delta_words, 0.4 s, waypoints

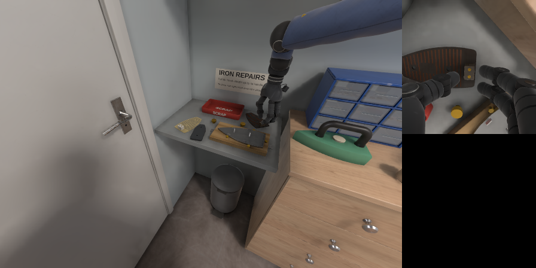R 315 389 628, 0 100 -1, 23 -1 -97, 29, tips 0 -27 176, 15 25 178, -15 25 178. Base. Camera 1301, 0 62 79, 100 0 0

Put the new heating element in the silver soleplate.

R left 70 up 40 tipaway 15 cw 10 tipleft 1 open 1t500499500i500502500m500500500 B499501500
